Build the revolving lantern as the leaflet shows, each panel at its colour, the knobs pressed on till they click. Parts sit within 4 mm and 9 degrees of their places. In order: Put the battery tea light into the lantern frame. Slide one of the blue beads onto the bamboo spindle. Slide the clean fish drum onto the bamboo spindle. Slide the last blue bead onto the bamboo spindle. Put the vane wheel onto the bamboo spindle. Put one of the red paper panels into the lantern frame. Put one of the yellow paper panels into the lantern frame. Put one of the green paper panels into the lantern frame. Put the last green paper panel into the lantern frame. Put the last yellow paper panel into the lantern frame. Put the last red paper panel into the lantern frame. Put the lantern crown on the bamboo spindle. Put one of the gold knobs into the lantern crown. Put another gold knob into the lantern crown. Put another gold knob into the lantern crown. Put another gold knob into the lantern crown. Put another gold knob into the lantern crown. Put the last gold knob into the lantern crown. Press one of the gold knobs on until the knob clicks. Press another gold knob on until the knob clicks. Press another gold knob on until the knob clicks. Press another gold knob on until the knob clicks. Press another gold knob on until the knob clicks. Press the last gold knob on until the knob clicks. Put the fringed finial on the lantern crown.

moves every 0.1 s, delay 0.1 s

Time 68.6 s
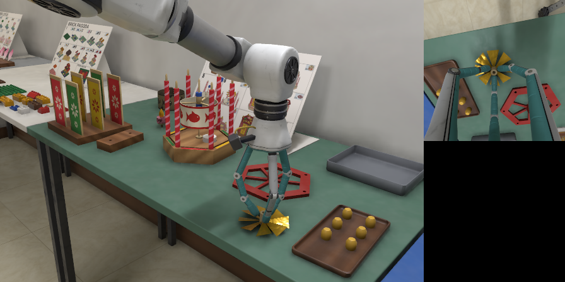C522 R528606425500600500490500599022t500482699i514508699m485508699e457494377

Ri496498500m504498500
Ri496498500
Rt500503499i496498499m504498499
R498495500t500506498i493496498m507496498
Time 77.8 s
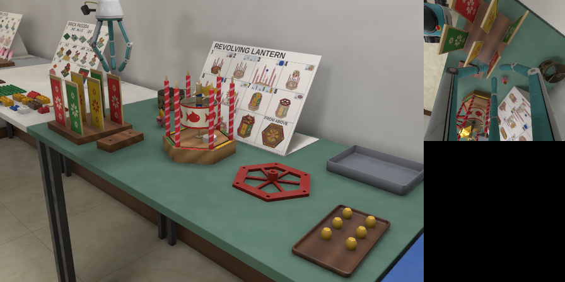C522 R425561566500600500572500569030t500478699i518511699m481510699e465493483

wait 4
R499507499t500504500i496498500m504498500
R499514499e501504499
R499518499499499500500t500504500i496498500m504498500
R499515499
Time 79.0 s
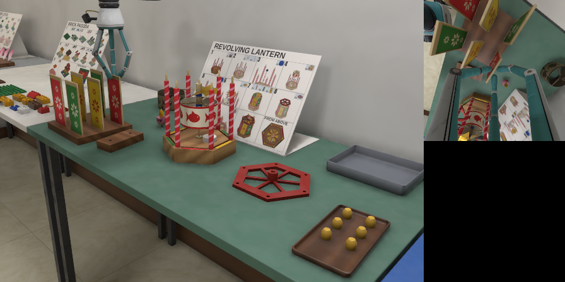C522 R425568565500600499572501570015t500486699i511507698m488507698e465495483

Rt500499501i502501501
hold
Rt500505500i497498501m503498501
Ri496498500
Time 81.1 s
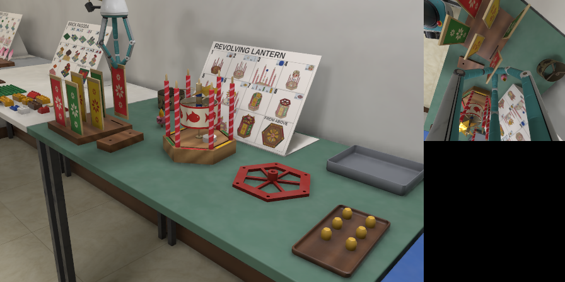C522 R430558564500600499569501573000t500492699i504504699m496504698e466491480

R563493487497483501500
R564495487497483501500
R564497486497482500500
R565498486497482500500
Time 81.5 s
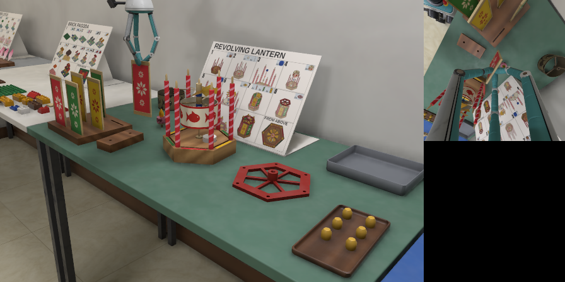C522 R450556560499600496554504584000t500492699i504504699m496504698e469490473

R565498486497482501500
R565498486497483501500e503498492
R564498486497483501500
R562499485497483501500
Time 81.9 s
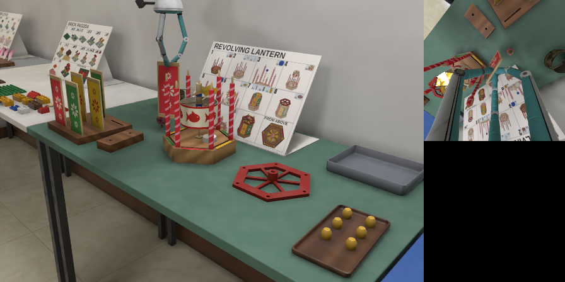C522 R469556556498600492538508592000t500492699i504504699m496504698e471490469

R557500483497484501500
R547502484498486501500
R534502486499490500500
R520501490499494500500
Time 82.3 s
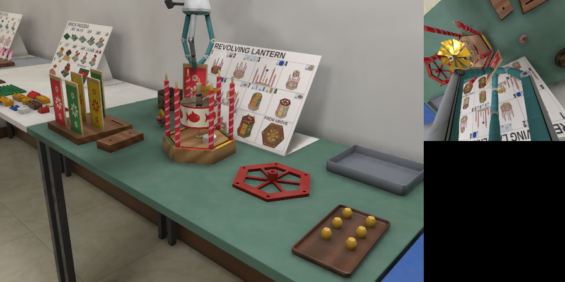C522 R489556551498599489521512597000t500492699i504504699m496504698e471490468

R509500494
hold
hold
Ri478483487m522485488
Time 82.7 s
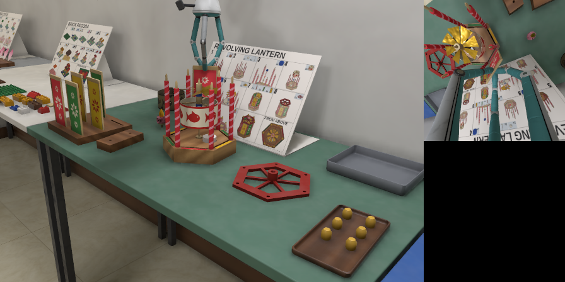C522 R497557547498599487514513598000t500492699i504504699m496504698e472491467

hold
Ri476485487m523485488
hold
hold
hold
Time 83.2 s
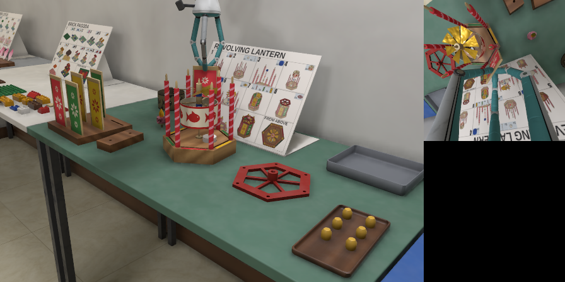C522 R497557547498599487514513598000t500492699i504504699m496504699e472491467

R497500495
R497502491
R497503488
R498502489
R497501492
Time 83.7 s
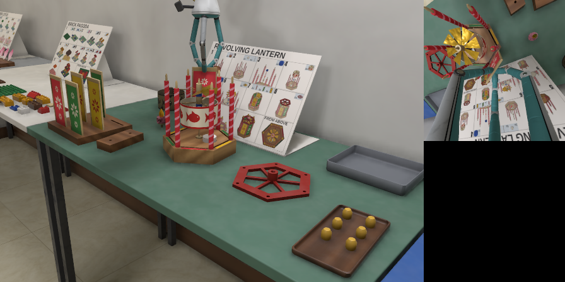C522 R497558545499599487514513598000t500492699i504504699m496504699e472491465

hold
R498499498
hold
hold
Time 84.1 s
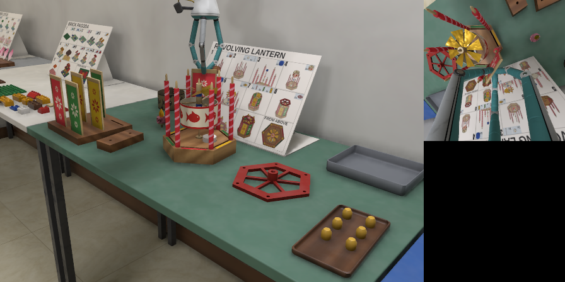C522 R496558544499599487514513598000t500492699i504504699m496504699e473492463

hold
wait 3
R498500499
R498502499
R499504499
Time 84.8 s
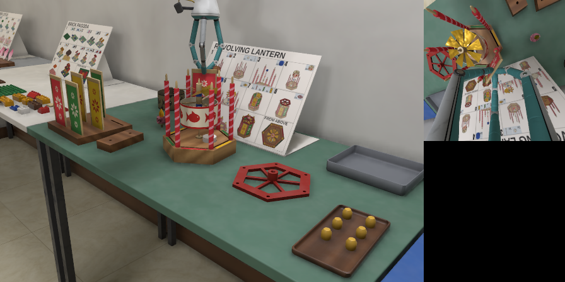C522 R496559544498599487514513598000t500492699i504504699m496504699e473492463

R499505499
Re499499501
hold
hold
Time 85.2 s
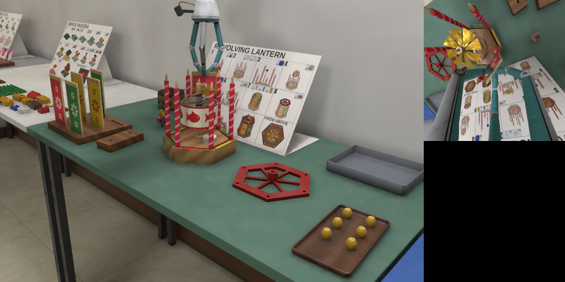C522 R496560544498599487514513598000t500492699i504504699m496504699e473492463

hold
hold
R498500496502500500500
R498500492505500499500
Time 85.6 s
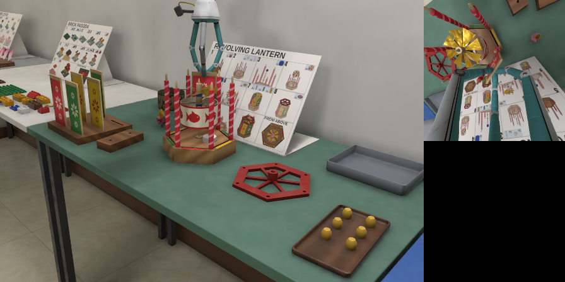C522 R496561544498599487514513598000t500492699i504504699m496504699e473491463

R498502486508500499500i477484487
R497502483510500499500
R496504485508500499500
R496504490506500500500
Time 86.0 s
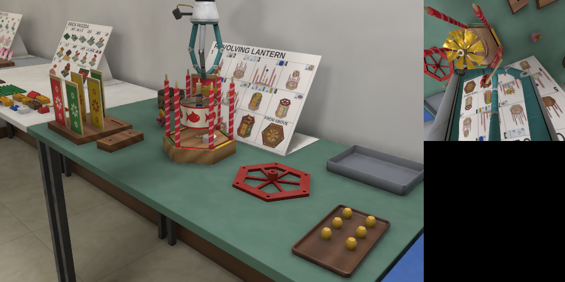C522 R496562540500600496514504599000t500492699i504504699m496504699e475492454

R497504495
hold
hold
hold
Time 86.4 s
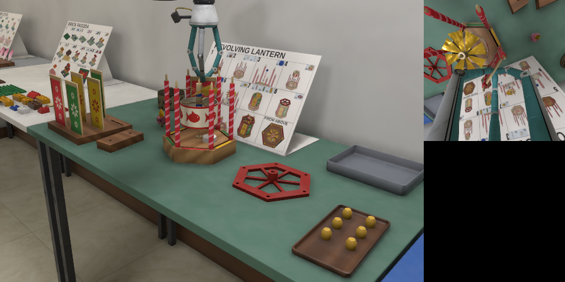C522 R496563539500600500514500599000t500492699i504504699m496504699e476493449

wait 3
R499500499
hold
hold
R499499499t500510496i488492494m512492494
Rt500499500i500500501m500500501
Ri501500500m499500500
Rt500499500i501501500m499501500
Rt500499500i501501499m498501499
R499497499t500498500i502501500
R498492500t500494500i507503500m495502500
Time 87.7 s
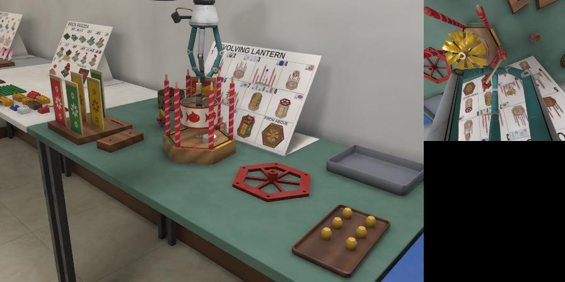C522 R496563539500600499514501599005t500489699i506506700m494506699e476493448

R497484500500500499500t500495500i507502500m495502501
R491475502500502499500t500498500m495501501
R481468504500504499500
R465468507500508500500
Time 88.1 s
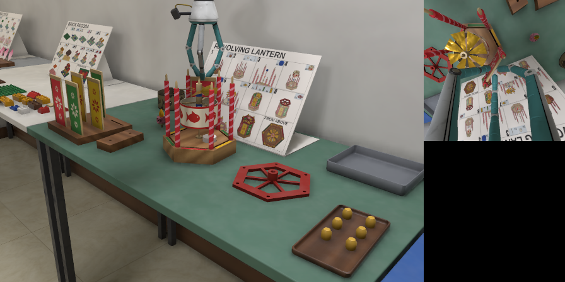C522 R496561539500600499514501599017t500484699i512508699m489508699e476492449

R449473510500512500500
R437484510500514500500e499494508
R431493511500516500500e498496511
R430501510500516500500e498499512
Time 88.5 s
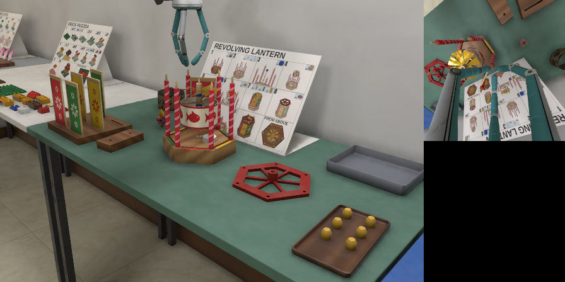C522 R484552541500600500523500597018t500485699i513508699m487507699e476490451

R429504510500516501500e497502515
R429508509500516501500e496502519
R429508510500516501500e495501521
R429509510500516500500
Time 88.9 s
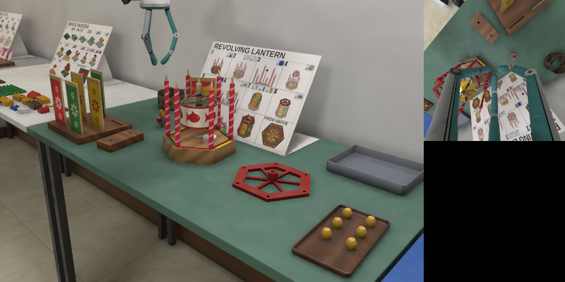C522 R459552546501600500542500591018t500485699i513508699m487507699e475490456

R429509509500515500500
R429510510500515501500
R430510509501515501500
R434511509501515501500
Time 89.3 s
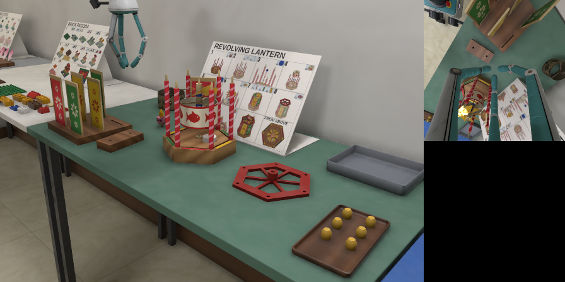C522 R436556549501600499557500582018t500485699i513508699m487507699e472490466

R439512508501514500500e487504531
R453512506500511500500
R467510504500507500500
R482506501500504501500
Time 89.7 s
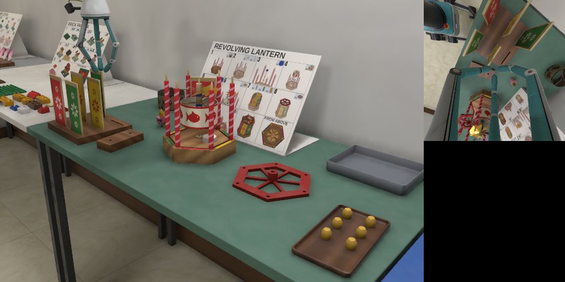C522 R416560553501600500570499572018t500485699i513508699m487507699e468491477

hold
hold
hold
hold
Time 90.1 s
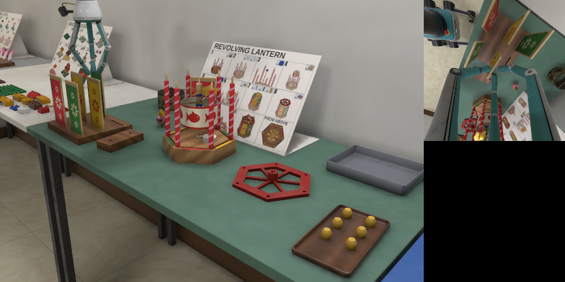C522 R412562553500600500572500569018t500485699i513508699m487507699e467492479

hold
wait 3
R499506500
R499513501
R499517501
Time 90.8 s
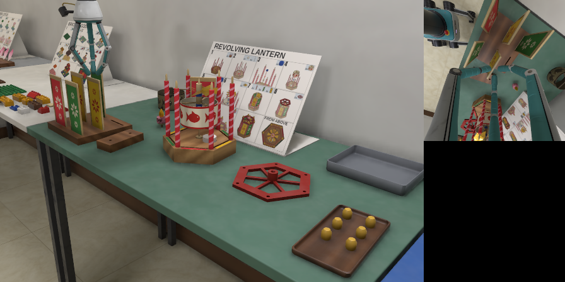C522 R412563553500600500572500569018t500485699i513508699m487507699e467492479

R499515500
R499509499
R499504499
hold
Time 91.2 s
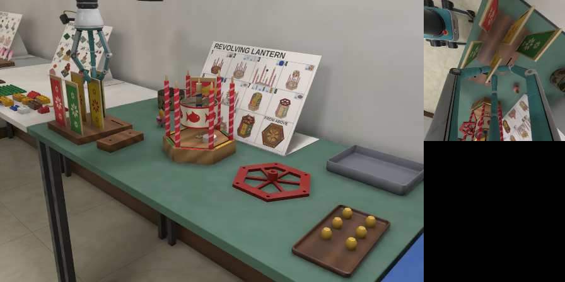C522 R412568553500600500572500569018t500485699i513508699m487507699e466495479

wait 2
Rt500502500i498498500m502499500
Rt500504500i496497500m504497500
Rt500504500
Rt500504500i496498500m504497500
